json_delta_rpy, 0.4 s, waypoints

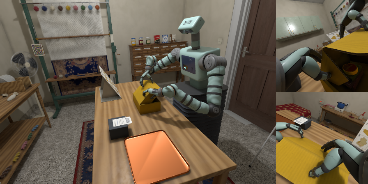R 454 -31 185, -17 43 -89, 98 -4 -21, 73, tips 13 -4 104, 18 82 105, 3 82 105. L 495 99 138, 23 -61 -76, -81 31 -49, 43, tips 12 -12 104, 18 -66 105, 4 -67 105. Base. Camera 788 1000 576, -22 -90 -39, -96 26 -6

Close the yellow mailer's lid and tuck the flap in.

{"right": {"position": {"x": 0.2, "y": 0.3, "z": -0.1}, "rotation": {"roll": 0.1, "pitch": -0.1, "yaw": 0.0}, "thumb": {"thumb_x": 0.0, "thumb_y": 0.1, "thumb_z": 0.0}, "index": {"index_x": 0.0, "index_y": 0.2, "index_z": 0.0}, "middle": {"middle_x": 0.0, "middle_y": 0.2, "middle_z": 0.0}}, "left": {"position": {"x": 39.9, "y": -8.1, "z": 13.9}, "rotation": {"roll": 7.2, "pitch": 2.8, "yaw": -7.0}, "grip": 0.56, "thumb": {"thumb_x": 0.5, "thumb_y": 0.6, "thumb_z": 1.0}, "index": {"index_x": 0.0, "index_y": -1.1, "index_z": 0.0}, "middle": {"middle_x": 0.0, "middle_y": 0.5, "middle_z": -0.2}}, "base": {"forward": 0.1, "left": -0.1, "turn_left": 0.0}}
